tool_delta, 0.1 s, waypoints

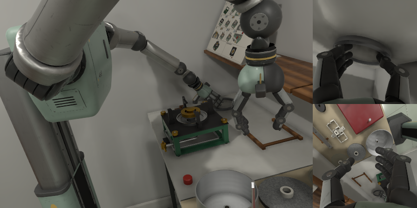R 193 305 517, -1 100 0, -96 -1 28, 51, tips 0 -35 145, 23 33 146, 0 34 147, -23 33 147. L 249 624 1374, 59 80 11, -40 17 90, 57, tips 0 37 145, 23 -37 146, 0 -38 147, -23 -38 146. Base. Camera 1448, -7 38 92, 99 17 0

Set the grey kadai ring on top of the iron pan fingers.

R500500500501501500501t500500500i500500501m500500500r500500499 L537517474500501500506t500506501i500499500m500500500r500500500 B500500499
